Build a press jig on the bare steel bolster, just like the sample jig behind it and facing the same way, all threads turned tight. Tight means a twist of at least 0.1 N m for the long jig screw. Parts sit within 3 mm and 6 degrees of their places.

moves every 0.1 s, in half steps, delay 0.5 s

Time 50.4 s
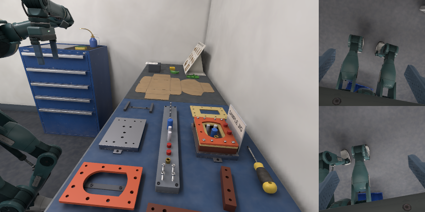C525 R387544346501600501511501401110e340479287 L386537428500600500510500400110e371494501

hold
B503500499
B511498497
B523496493
B535495490
B544493487
B552492484
B558491482
B563490481
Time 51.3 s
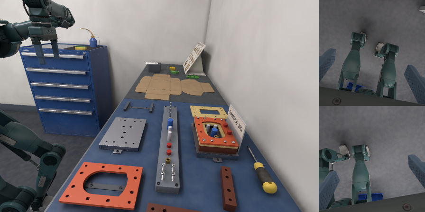C525 R389543345501600501510501401110e342479287 L388536428500600500509500400110e373494501

B565489480
B564489480
B562490481
B559491483
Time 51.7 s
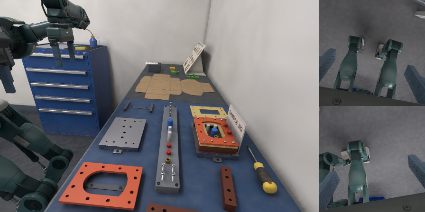C525 R407544340501600501506501400110e355479284 L410536423500600500505500400110e395494497

B554491484
B545492486
B536494489
B526496492
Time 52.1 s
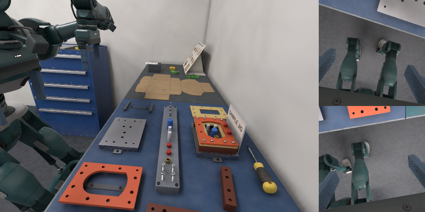C525 R432544332501600501500501400110e376479279 L439537414500600500499500400110e429494489

B515498495
hold
hold
hold
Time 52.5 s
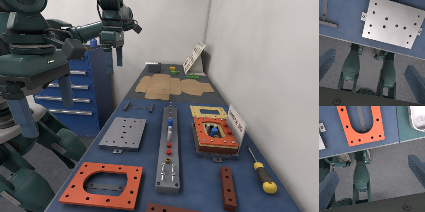C525 R451544324501600501495501400110e394479274 L462537406500600500495500400110e456494481

hold
hold
hold
hold
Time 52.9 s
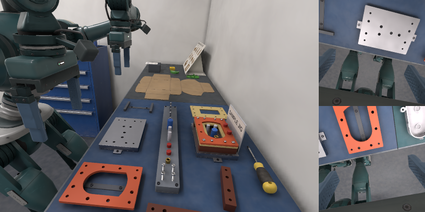C525 R455544323501600501494501400110e399479272 L467537404500600500493500400110e465494478

hold
R502500496500502500500
R502498490501506499500
R502496485503510497500e483508494
R502496482503514497500e482510492
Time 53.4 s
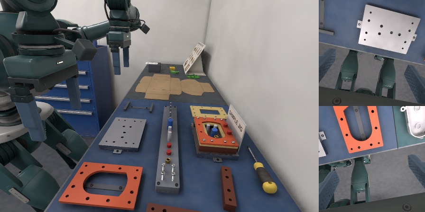C525 R455544323501600501494501400110e399479272 L467537404500600500493500400110e465494479

R504496477504516496500e478514491
R505498473506518497500e475518488
R505498470507520496500e474524486
R504498469509522495500e469528485
R503500468510524496500e469532485
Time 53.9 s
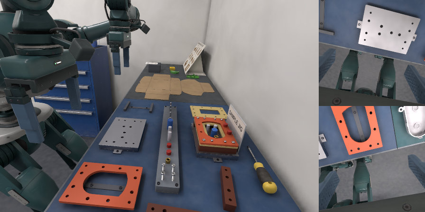C525 R455543321502600502490502401110e397480271 L467537404500600500493500400110e465494479

R503504468511524498500e472538485
R505508470513524499500e477544484
R505510473514526498500e479550484
R506514478516524499500e484550485
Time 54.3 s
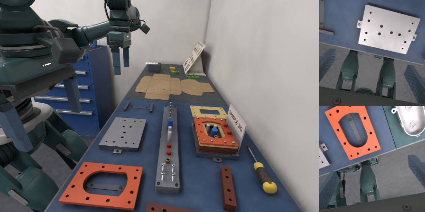C525 R456543315505600506476507403110e392484269 L467537404500600500493500400110e465494479

R509516483517522501500e493554487
R512520489518520502500e503560489
R516522496517516503500e512560489
R518524505515514505500e522558491
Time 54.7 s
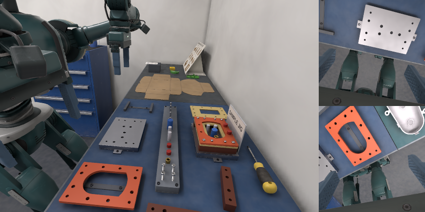C525 R457543308509599514460516410110e386493265 L467537404500600500493500400110e465494479

R522524512515512505500e529554493
R526524519513508505500e534554496
R527522526511504506500e542546499 Le500502500
R529520531507502507500e550538500
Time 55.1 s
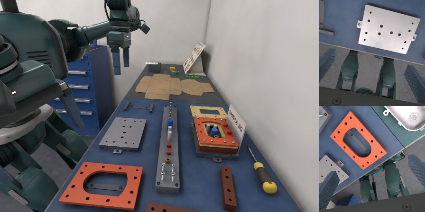C525 R459547304512596525445527421110e384505262 L467537404500600500493500400110e465494479

R534514537504502507500e562530505
R534514539503500509500e561518506
R531510536498498507500e558510509
R528506536494496505500e562504513
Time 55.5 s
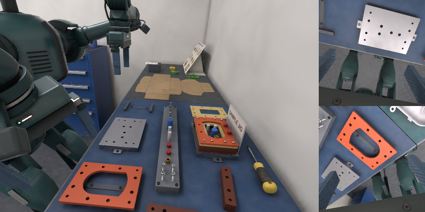C525 R464552307511593535437534430110e389517261 L467537404500600500493500400110e465494479

R529504534491496505500e560494515
R529500531488496505500e559482516
R527496526486496505500e557476518
R525494524483498502500e549474517
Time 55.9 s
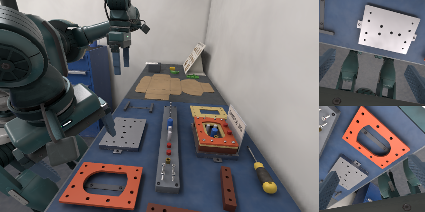C525 R470556314506592538434532432110e401524262 L467537404500600500493500400110e465494479

R522494518482500501500e543470520 Le500500500
R519492512482500501500e535466517
R518490508483500499500e535468520
R518490505483500499500e526464516
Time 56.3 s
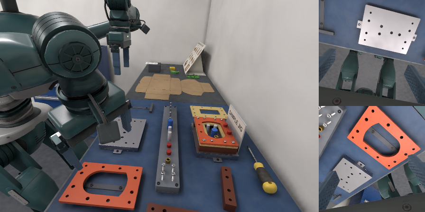C525 R477557322500595533435525428110e415523265 L467537404500600500493500400110e465494479

R517490501483502499500e523468516
R514488498485502498500e521472516
R511490498487502498500e515474513
R509492497490502498500e510476510
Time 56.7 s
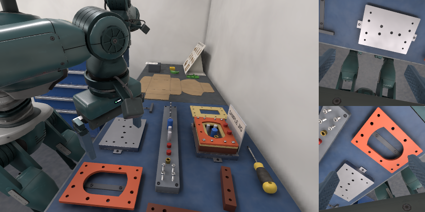C525 R482555326498598520436514425110e425516269 L467537404500600500493500400110e465494479

R507492499490502498500e508482509
R504494499e505488506
R501498499497500500500
hold
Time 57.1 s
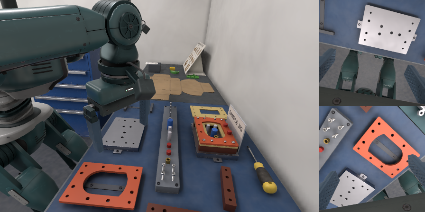C525 R485553326499600507435505424110e430509273 L467537404500600500493500400110e465494479

hold
R486500491500500500460 L518504513500496500460
R472500479500500500460 L539508527500490500460
R463502475500498500460 L559514540500486500460
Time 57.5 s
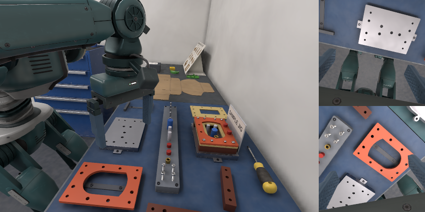C525 R487551326500600501434500425110e432505275 L467537404500600500493500400110e465494479

R461508473500498500460 L575520551500482500460
R471516481500500500460 L581526558500480500460
R483520488500500500460 L584530558501480499460
R492514494500500500466 L584534558501480499460
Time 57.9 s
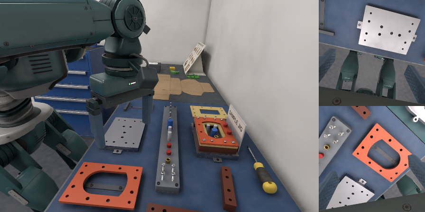C525 R486552325500600500434500425110e431505274 L469537405500600500494500400108e465495479

L583538557500480500460e494520520
L580544557500480500465e495520515
L577550554501480499500e498522510
L573560549501480499500
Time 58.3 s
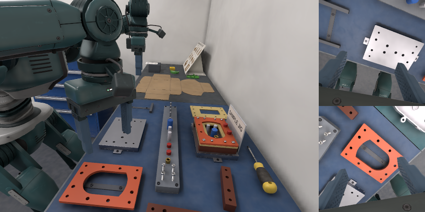C525 R478553320500600500435500424074e423508269 L484541415500600500507500400072e463500487

L566568545500480497500
L553574536500480497500
L536572524501482499500
L519562512500488500500
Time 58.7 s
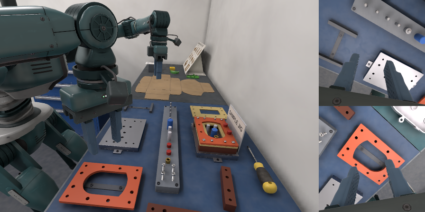C525 R477555319500600500435500424040e422509268 L502549428499600500522500403036e462505491

L508546506499492499500
L501522501
L500506500501498499500
hold
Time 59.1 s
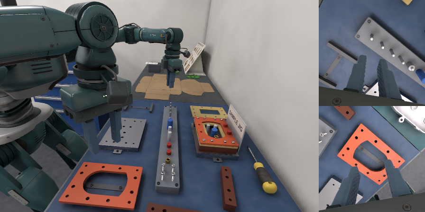C525 R477555319500600500435500424040e422509268 L516563437500600500537500407019e463511491

hold
L497514497
L495530494
L493534496
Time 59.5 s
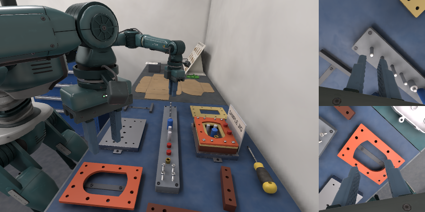C525 R477555319500600500435500424040e422509268 L519573439500600500543500410019e464516491

L494526497
L499514499
hold
hold
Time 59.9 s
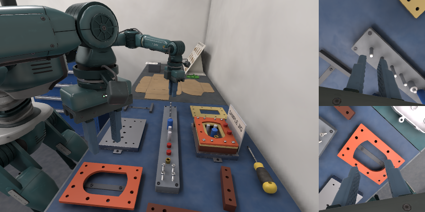C525 R477555319500600500435500424040e422509268 L519575439500600500544500410019e464516491

hold
L499508501
L499516501
L499526501
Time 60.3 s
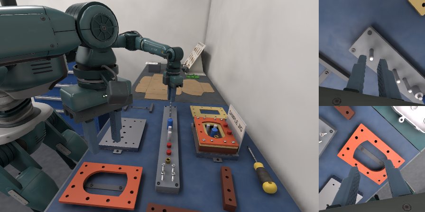C525 R477555319500600500435500424040e422509268 L518580438500600500544500410019e464519491

L500530500
L500524500
L500512500
L500504500
hold
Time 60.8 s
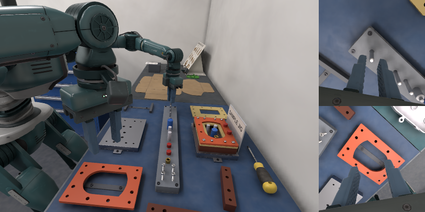C525 R477555319500600500435500424040e422509268 L517582438500600500544500410019e464520491

L500500500500500500481
hold
hold
hold
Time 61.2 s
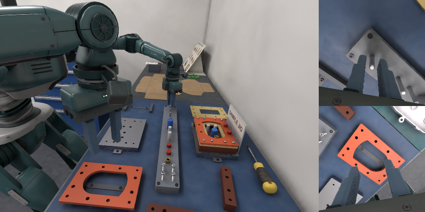C525 R477555319500600500435500424040e422509268 L517587438500600500544500410019e464522490

hold
hold
L500478500
L497458497
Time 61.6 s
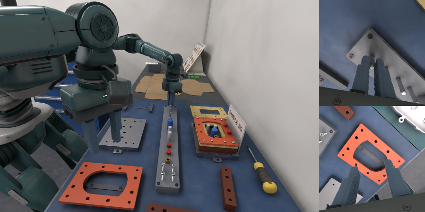C525 R477555319500600500435500424040e422509268 L517587438500600500544500410008e464522490

R500500500 L481448485
L460452469
L439466453e496478507
L426484441e499486501
L419496436499500501500e503494494
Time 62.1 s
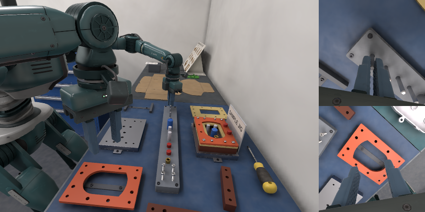C525 R477555319500600500435500424040e422509268 L517585438500600500544500410007e464521491

L417502438e506500489
L419504436e511496479
L420510438
L428514444
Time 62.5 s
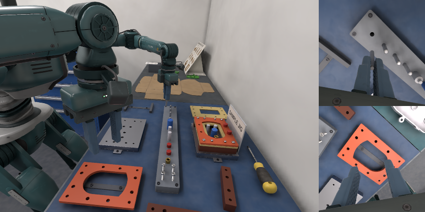C525 R477555319500600500435500424040e422508268 L510576432500600500544500410007e463517492

L439518453
L456520467
L472520479
L488514490
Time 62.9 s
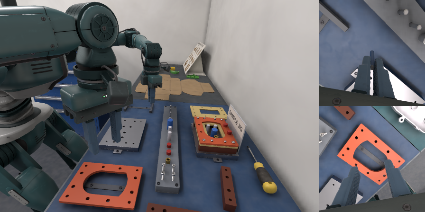C525 R477555319500600500435500424040e422509268 L492576419500600500544500410007e465515489

hold
hold
hold
L499506501
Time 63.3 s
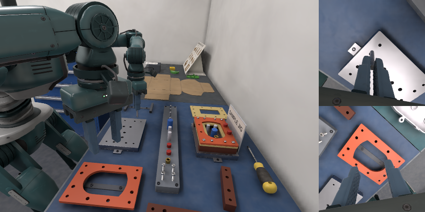C525 R477555319500600500435500424040e422509268 L479579409500600500544500410007e468517483

L497512503
L500512503
L501510501
L500514500
L500516500
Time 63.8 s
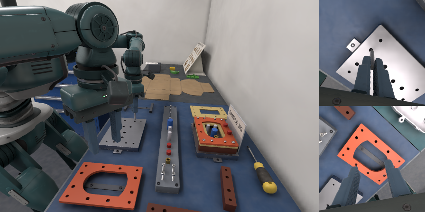C525 R477555319500600500435500424040e422509268 L477581408500600500544500410007e468518482

L500518500
L500516500
L500510500
hold
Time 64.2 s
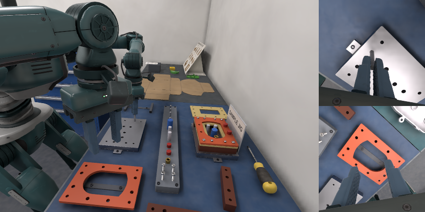C525 R477555319500600500435500424040e422509268 L477584408500600500544500410007e468519482

hold
L500504500500500500510
L500504500500500500506
hold
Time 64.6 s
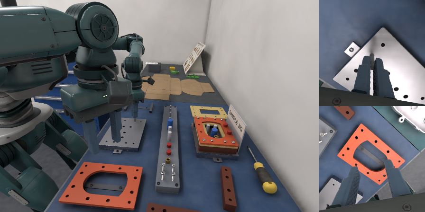C525 R477555319500600500435500424040e422509268 L477587408500600500544500410007e468521482

hold
hold
hold
L500476500
L506452503
